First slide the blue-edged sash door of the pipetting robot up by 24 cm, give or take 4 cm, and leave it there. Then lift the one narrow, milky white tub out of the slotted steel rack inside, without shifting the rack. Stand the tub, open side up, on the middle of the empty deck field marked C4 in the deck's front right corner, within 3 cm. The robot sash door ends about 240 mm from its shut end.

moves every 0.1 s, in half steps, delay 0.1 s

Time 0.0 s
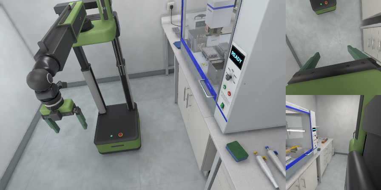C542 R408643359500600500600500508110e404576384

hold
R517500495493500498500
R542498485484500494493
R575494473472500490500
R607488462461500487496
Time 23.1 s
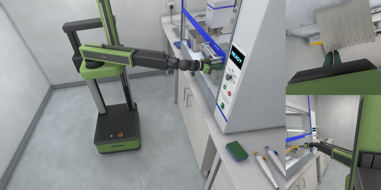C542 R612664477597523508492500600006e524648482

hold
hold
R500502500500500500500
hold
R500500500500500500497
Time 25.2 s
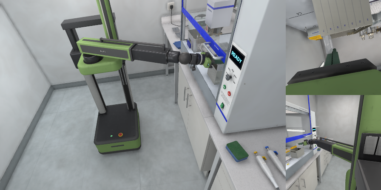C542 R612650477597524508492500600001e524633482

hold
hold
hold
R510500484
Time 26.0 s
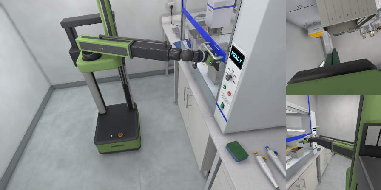C542 R615648473596525509491500600001e529631476

R547498440
R545500441500496500500
R542500446500496500500
R535500456
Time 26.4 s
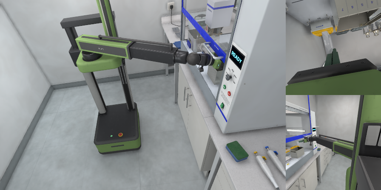C542 R622648463596525511488500599001e536631466

R527498465
R516498476
hold
hold
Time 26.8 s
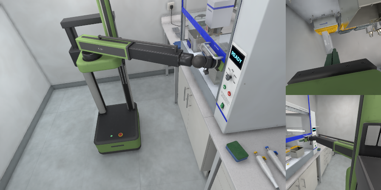C542 R626648458596525513487500599001e540631462

hold
hold
R500504500
R500514500e501514498
R500530500500498500500e501530498
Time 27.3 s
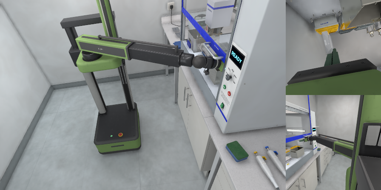C542 R626648458596525513487500599001e540632462

R500550500e501546498
R500566500e503558497
R500574500e502562499
R500572500e502564501
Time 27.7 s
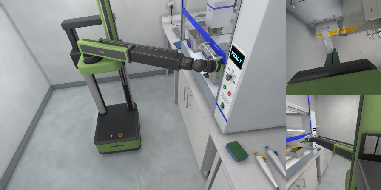C542 R626657458596526513486500599001e540639461

R500570500e502564501
R500570500e502564501
R500570500e502564499
R500570500e500564500
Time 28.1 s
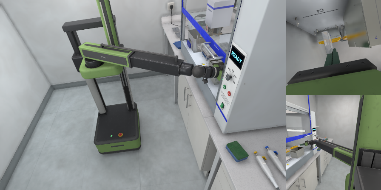C542 R626667458596526513486500599001e540649461

R499564498e500564500
R499554498e498562501
R499536498e498546501
R500520500
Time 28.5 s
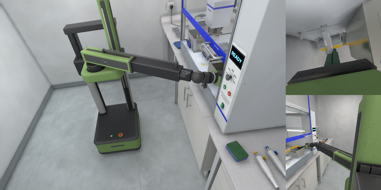C542 R626676458596525513486500599001e540659461

hold
hold
hold
R500500500500500500506
hold
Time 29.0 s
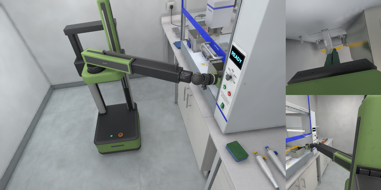C542 R626677458596525513486500599001e540660461

R500496500499500498500
R499484498502500493500
R495472497502500487500
R482466497502500485500
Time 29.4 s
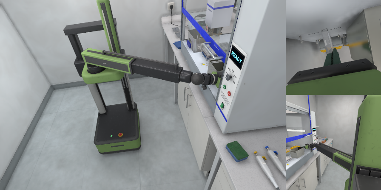C542 R626676458596523513486500599004e540660461

R465466494502500485500
R437474492
R412482487
R393490484501500496500
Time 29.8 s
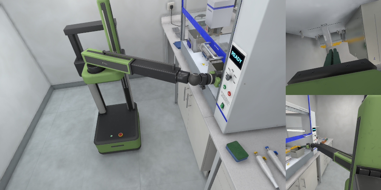C542 R621671457598517513486500599004e532660461

R380494484501502498535
R371500486500502500500
R363508489499504504540
R361514489500504506540
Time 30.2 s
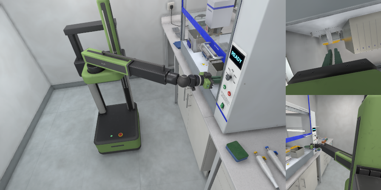C542 R602670455598515513487500599025e513660461

R366516490500504506540
R383516493500504506540
R408512494499502504527
R443510496499502504500
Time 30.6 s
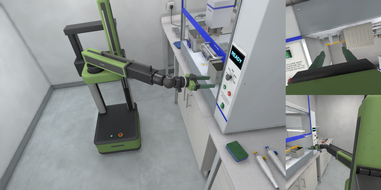C542 R582672454598518510490500599082e495660462

R470506498
hold
hold
hold
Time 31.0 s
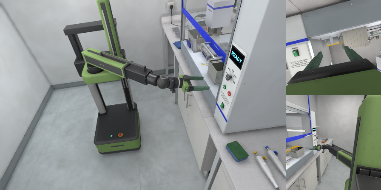C542 R577673454598520510490500600088e492660463

hold
hold
hold
hold
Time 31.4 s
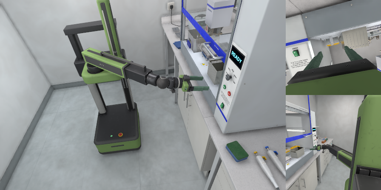C542 R577673454598520510490500600088e492660463

hold
hold
hold
hold
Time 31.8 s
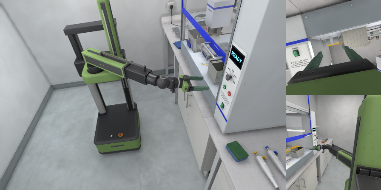C542 R577673454598520510490500600088e492660463

done
